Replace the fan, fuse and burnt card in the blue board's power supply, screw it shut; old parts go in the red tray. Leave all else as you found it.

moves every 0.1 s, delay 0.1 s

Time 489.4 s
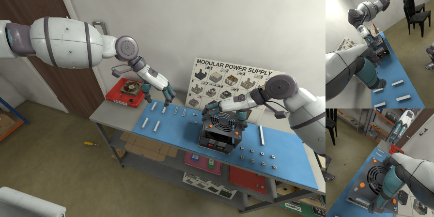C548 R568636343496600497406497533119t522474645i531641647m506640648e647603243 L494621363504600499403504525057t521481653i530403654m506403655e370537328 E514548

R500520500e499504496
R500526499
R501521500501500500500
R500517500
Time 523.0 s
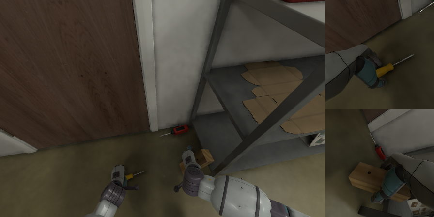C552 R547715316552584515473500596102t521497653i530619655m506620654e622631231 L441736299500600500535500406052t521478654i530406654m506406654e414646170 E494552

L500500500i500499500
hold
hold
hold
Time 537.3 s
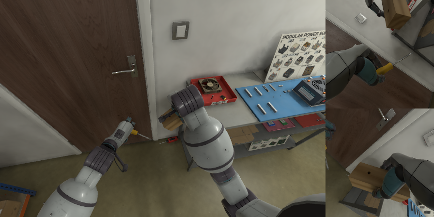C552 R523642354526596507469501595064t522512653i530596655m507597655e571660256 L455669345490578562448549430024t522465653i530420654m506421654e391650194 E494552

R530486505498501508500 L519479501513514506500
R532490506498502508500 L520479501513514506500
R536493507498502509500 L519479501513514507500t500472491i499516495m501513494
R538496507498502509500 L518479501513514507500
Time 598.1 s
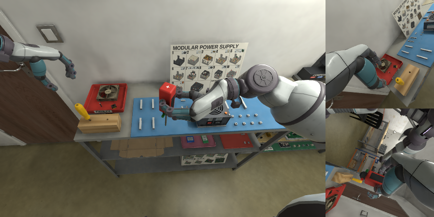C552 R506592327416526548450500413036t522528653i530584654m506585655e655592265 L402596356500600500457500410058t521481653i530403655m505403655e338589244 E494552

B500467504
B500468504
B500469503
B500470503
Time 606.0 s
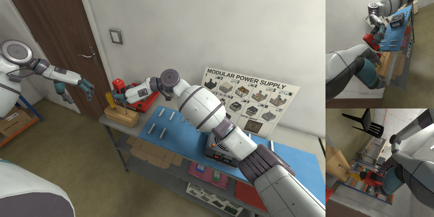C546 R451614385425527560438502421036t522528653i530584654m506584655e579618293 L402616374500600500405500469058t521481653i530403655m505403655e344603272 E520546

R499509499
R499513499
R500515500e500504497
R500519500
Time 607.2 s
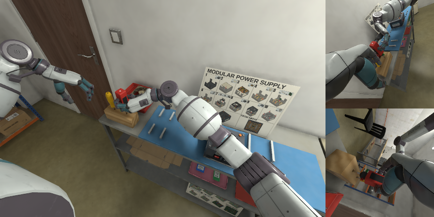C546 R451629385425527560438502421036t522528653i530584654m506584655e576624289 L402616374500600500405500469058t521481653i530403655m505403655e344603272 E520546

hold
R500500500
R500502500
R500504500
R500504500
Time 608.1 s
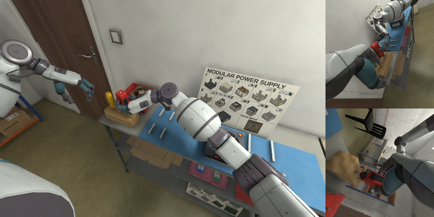C546 R451631385425527560438502421036t522528653i530584654m506585655e575625288 L402616374500600500405500469058t521481653i530403655m505403655e344603272 E520546

hold
hold
hold
hold
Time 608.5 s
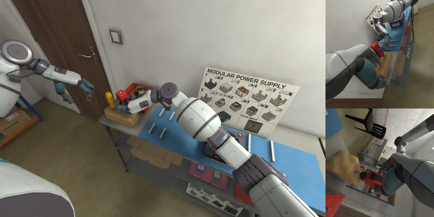C546 R451631385425527560438502421036t522528653i530584654m506585655e575625288 L402616374500600500405500469058t521481653i530403655m505403655e344603272 E520546

hold
R500500500t501524494i499484495m501492497
Rt500509498i500494498m500497499
Rt500499500i501500500m499500500
Ri500501500m500501500
Rm500501500
Rt500500499i500501500m500501500
Rt500498500i500502500m500503500
Rt500495500i500507500m500507500
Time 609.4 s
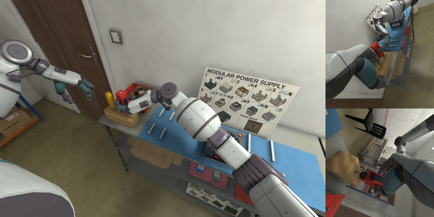C546 R451631385425527560438502421040t522525653i530586654m506586655e575625288 L402616374500600500405500469058t521481653i530403655m505403655e344603272 E520546

Rt499492500i500510500m500510500
Rt499491500i500511500m500511500
Ri500508500m500508500
hold
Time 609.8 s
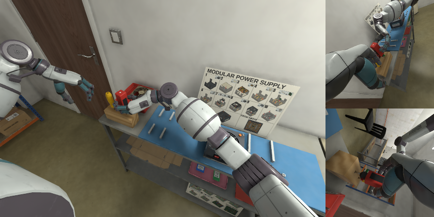C546 R451631385425527560438502421061t521517653i530598654m506598655e575625288 L402616374500600500405500469058t521481653i530403655m505403655e344603272 E520546

hold
hold
R501499499
R509493493
R519486485
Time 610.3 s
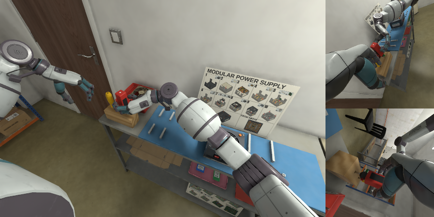C546 R451631385425527560438502421065t521515653i530601654m506601655e575625288 L402616374500600500405500469058t521481653i530403655m505403655e344603272 E520546

R530479478499501500500
R536476474498501500500e541497483
R536478475494503502500e540497482
R533482479490505504500e535499480
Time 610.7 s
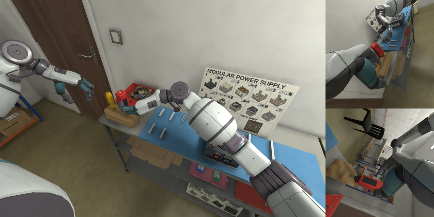C546 R465621375427529561436499423066t521515653i530601654m506601655e592625281 L402616374500600500405500469058t521481653i530403655m505403655e344603272 E520546

R529488483486507505500
R528489486484509505500 L500499501
R527491487483510505500 L505492502
R527491486483510506500 L512482503500499500500
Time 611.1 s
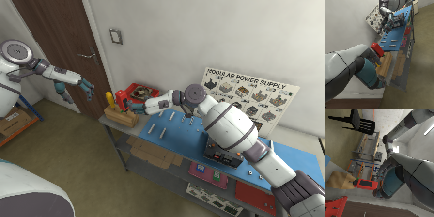C546 R477617368433538563427479435066t521515653i530601654m506601655e604625272 L403615375500600500405500469058t521481653i530403655m505403655e344603273 E520546

R528491486484509506500e527497479 L520472506500498500500
R528491487484509506500e528494479 L526467508500498500500
R528491488483510506500e528492480 L531469510500497500500
R527491488483510506500e527491479 L535476512500497500500
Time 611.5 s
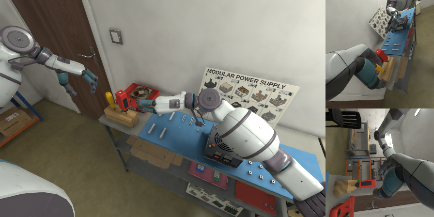C546 R487614363437546563422462450066t521515653i530601654m506601655e612623266 L411604377500600500406500467058t521481653i530403655m505403655e343597278 E520546

R528492488483510505500 L539488513500496500500
R528490488484509505500 L542495514501496499500
R528492487484509505500 L541503513501496499500
R527491487483510506500 L537504513501496499500
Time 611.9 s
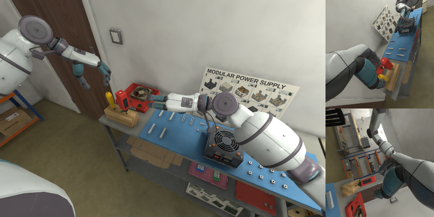C546 R500610357443557558420445476066t521515653i530601654m506601655e627617255 L429600383499600500408499461058t521481653i530403655m505403655e342582290 E520546

R527490488483510505500e529478480 L529503510501497499500
R527491488483510505500e529475481 L521502507501498499500
R527492488484510505500e528474480 L512501504
R527492488484510506500e527475479
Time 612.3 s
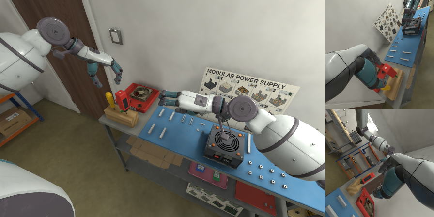C546 R510607353446566553423437499066t521515653i530601654m506601655e635610249 L438601386499600500409499458058t521481653i530403655m505403655e344580295 E520546

R528491487484510505500 L501500500
R529492487484509505500
R531493486485509504500
R533496485486508504500
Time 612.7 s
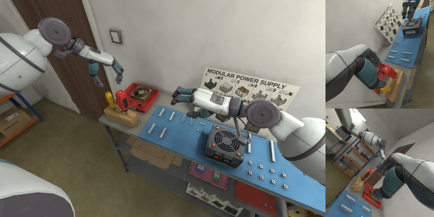C546 R524604346448573544430434527066t521515653i530601654m506601655e648597237 L438601386500600500409500458058t521481653i530403655m505403655e345581296 E520546

R537498483489508503500
R539500481491507502500e518479460
R542502479493506501500e517479456
R545503478494505500500e514481452
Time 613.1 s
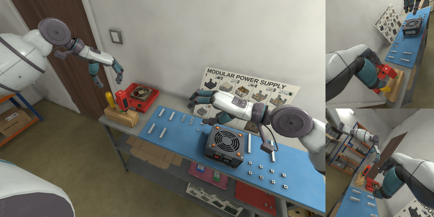C546 R540603338449577539436436543066t521515653i530601654m506601655e656588220 L438601386500600501409500458058t521481653i530403655m505403655e345581296 E520546

R548506476496504500500e511484448
R550506474497503499500e509482445
R551509473498503499500e507480445
R551508473499503499500
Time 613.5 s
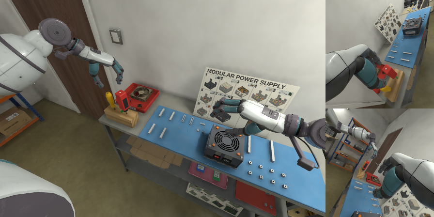C546 R560606327452579539439439550066t521515653i530601654m506601655e660581198 L438601386500600501409500458058t521481653i530403655m505403655e345581296 E520546

R552509473499503498500
R552508473499503498500
R552508473498503498500
R551509473498503499500
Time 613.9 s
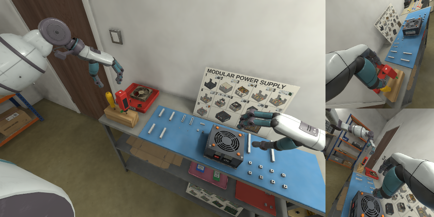C546 R581609316456580540440441553066t521515653i530601654m506601655e660568178 L438601386500600501409500458058t521481653i530403655m505403655e345581296 E520546

R549508476499503499500
R544508478499503499500
R530505485
R515503493499500499500
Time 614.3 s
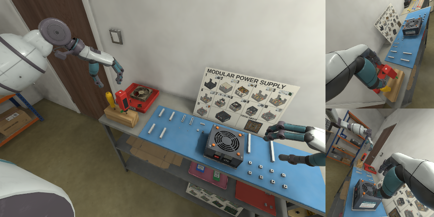C546 R598612307458581541442442557066t521515653i530601654m506601655e659550168 L438601386500600501409500458058t521481653i530403655m505403655e345581296 E520546

R506502498499500499500
R506501498
R505500497e500496497
R505501497e499502496 Le500499499
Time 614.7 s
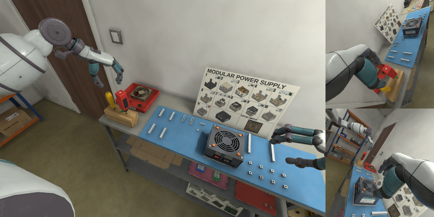C546 R601612305459582540441443557066t521515653i530601654m506601655e659548167 L438602386500600500409500458058t521481653i530403655m505403655e345581296 E520546

R504501498e499504497
R505503497e499502496
Re499499495
hold
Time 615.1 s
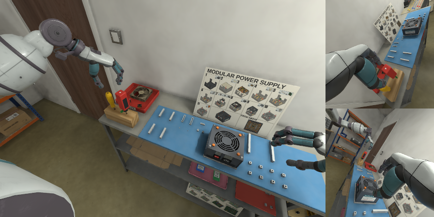C546 R602612304459582540441443557066t521515653i530601654m506601655e659548166 L438601386500600501409500458058t521481653i530403655m505403655e345581296 E520546

hold
hold
hold
L501502500500505500500
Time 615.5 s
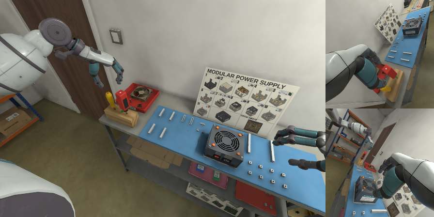C546 R603613304459582540441443557066t521515653i530601654m506601655e659549166 L438601386500600500409500458058t521481653i530403655m505403655e345581296 E520546

L503503500500510500500
L504504500500515500500
L505504500499518500500
L505505500500520500500
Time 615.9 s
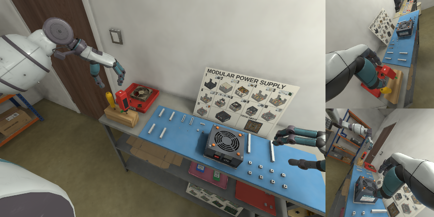C546 R603613304459582540441443557066t521515653i530601654m506601655e659549166 L440603386500600500403500476058t521481653i530403655m505403655e348584300 E520546

L506505500500520500500
L505505500500520500500
L505505499499520500500
L505506499499520501500
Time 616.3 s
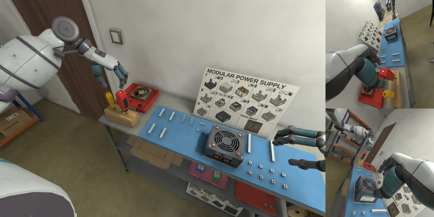C546 R603613304459582540441443557066t521515653i530601654m506601655e659549166 L442605385501600501400501504058t521481653i530403655m505403655e355589306 E520546

L506505500500521501500
L506505500500521501500
L505505500500520500500
L506505499499520500500e516503517
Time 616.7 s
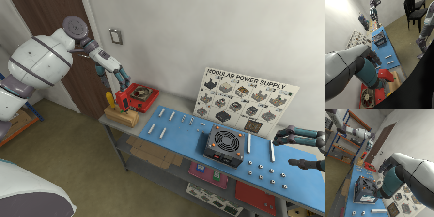C546 R603613304459582540441443557066t521515653i530601654m506601655e659549166 L444607385501600501406500533058t521481653i530403655m505403655e362593313 E520546

L506505500499520501500e511493517
L505505500500519501500e507486516
L504507500500517501500e505487512
L503516499500512500500e504496506
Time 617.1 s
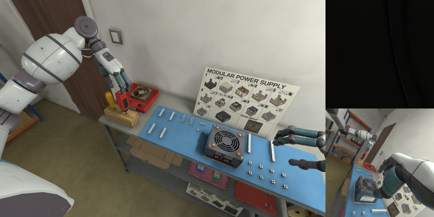C546 R603612304459582540441443557066t521515653i530601654m506601655e659549166 L446609385500600500418500557058t521481653i530403655m505403655e366589319 E520546

L502526499500506500500
L500534500500502500500
L499536501
L500532500
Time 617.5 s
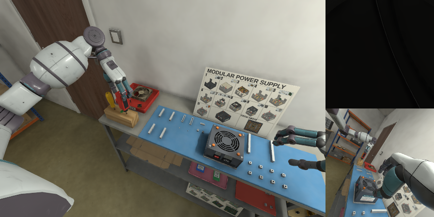C546 R603612304459582540441443557066t521515653i530601654m506601655e659549166 L446622385500600500422500562058t521481653i530403655m505403655e367592318 E520546

L501525500
L501513500
L500504500
hold
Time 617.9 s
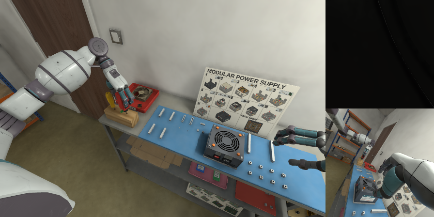C546 R603612304459582540441443557066t521515653i530601654m506601655e659549166 L446628385500600500422500562058t521481653i530403655m505403655e366594317 E520546

Lt500496500i500502500m500502500
Lt500493500i500505500m500505500
Lm500505500
Lt500495500i500505500m500505500
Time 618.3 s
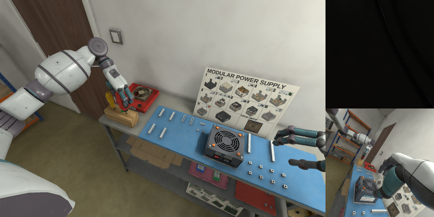C546 R603612304459582540441443557066t521515653i530601654m506601655e659549166 L446628385500600500422500562050t521476653i530406655m505406655e366594317 E520546

Lt500496500i500505500m500505500
Lt500496500i500505500m500505500
Lt500496500i500505500m500505500
Lt500501500i500505500m500506500
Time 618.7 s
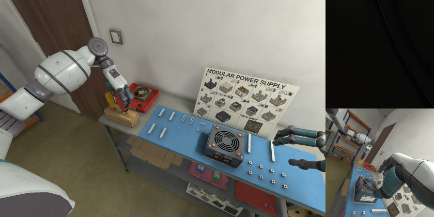C546 R603612304459582540441443557066t521515653i530601654m506601655e659549166 L446628385500600500422500562040t521472654i530412655m505412655e366594317 E520546

Lt501494499i500503499m500502499
Lt502482496i500509498m500504498
Lt503471492i499515496m501507497
Lt502470491i499517495m501509497
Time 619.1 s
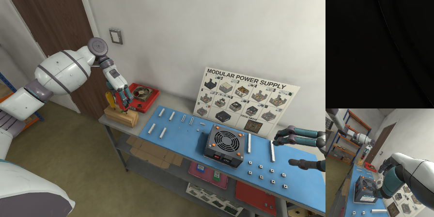C546 R603612304459582540441443557066t521515653i530601654m506601655e659549166 L446628385500600500422500562036t522470653i530413654m506413654e366594317 E520546

Lt502470491i499519495m501511497
Lt502471492
Li500519495
hold
hold
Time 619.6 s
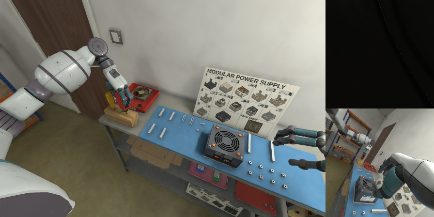C546 R603612304459582540441443557066t521515653i530601654m506601655e659549166 L446628385500600500422500562036t521470653i530414654m506413655e366594317 E520546

R496504502 L500486500
R491508504 L500471500
R488511505 L500457500
R488512505500501500500 L500453498e497477509
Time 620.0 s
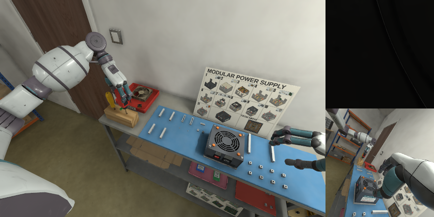C546 R600615306459582540441443557066t521515653i530601654m506601655e659551168 L446619385500600500422500562036t521470653i530414654m506413655e367592318 E520546

R488512505 L499454494e491470506
R489511505 L497459486e487473500
R491509504 L494470470e479480487
R492507503 L494477458e472481477
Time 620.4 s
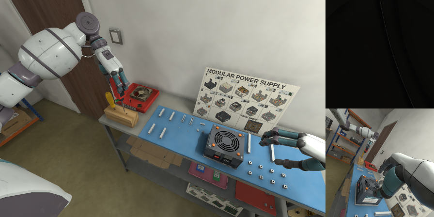C546 R595620308459582540442443558066t521515653i530601654m506601655e660555171 L445603379500600500422499562036t521470653i530414654m506413655e361581318 E520546

R495503501 L501482458500497500500
L513487466499493500500
L531491482499489499500
L546495496499485499500
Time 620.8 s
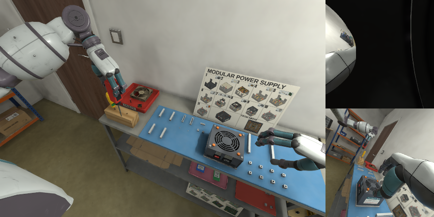C546 R594621309459582540442443558066t521515653i530601654m506601655e661556172 L450597366499600501416499555036t521470653i530414654m506413655e355577313 E520546

L555497506499483499500
L558498509499482499500
L559497509500482499500
L559497508501481499500
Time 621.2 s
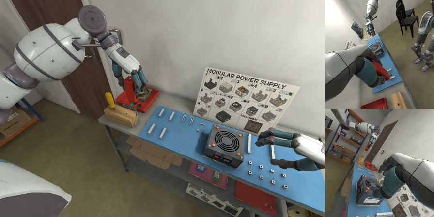C546 R594621308459582540442443558066t521515653i530601654m506601655e660556171 L470596367499600499407499536036t521470653i530414654m506413655e363582319 E520546

L559497508501481499500
L560497508501481499500
L559498507501482499500
L558497504501482498500
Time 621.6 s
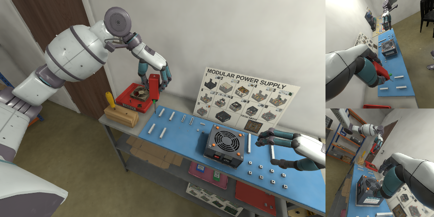C546 R594621308459582540442443558066t521515653i530601654m506601655e660556172 L497595371498600499400499507036t521470653i530414654m506413655e381589332 E520546

L556498498501482498500
L554497492502483499500
L552497486502484499500
L550497480501485499500
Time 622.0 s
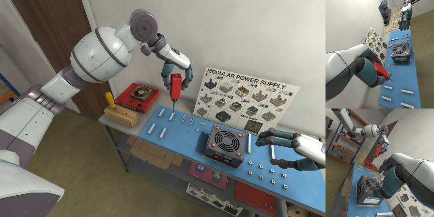C546 R594621308459582540442443558066t521515653i530601654m506601655e660556172 L519595368499600500401499483036t521470653i530414654m506413655e397592340 E520546

L548499473501486499500
L546499468501487499500
L544498463501487499500
L542498459501488500500
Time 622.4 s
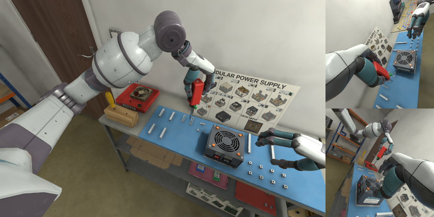C546 R594621308459582540442443558066t521515653i530601654m506601655e660556172 L535595358500600500406500467036t521470653i530414654m506413655e409594344 E520546

L542498457501488500500
L542498458500488500500e551501510
L539499460500489500500
L534498465500490500500
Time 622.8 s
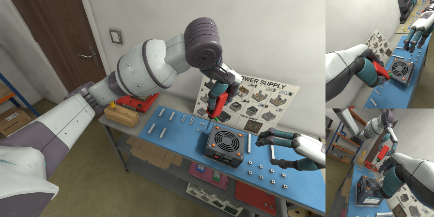C546 R594621309459582540442443558066t521515653i530601654m506601655e660556172 L554594339500600500414499449036t521470653i530414654m506413655e434596349 E520546

L526499472500493500500
L518498480501495499500t504471491m500511496
L509498490
hold
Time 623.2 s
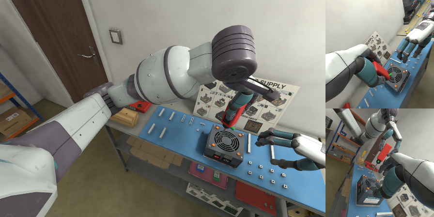C546 R594621308459582540442443558066t521515653i530601654m506601655e660556172 L562594330500600500418500442036t522470653i530414654m506413655e446596349 E520546

hold
L500499500
Rt501500500i500501500
Rt520510501i501514499m500506501
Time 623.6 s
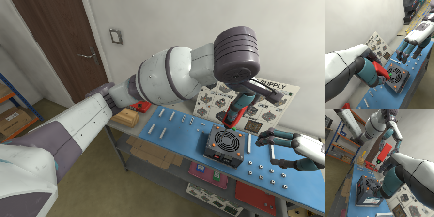C546 R594621308459582540442443558066t521515653i530601654m506601655e660556172 L562594330500600500418501443036t522470653i530414654m506413655e447596349 E520546

Rt551534493i503539493m500521502
Rt565562474i505555482m500553496
Rt546581453i506557469m500569480
Rt500583444m501556475
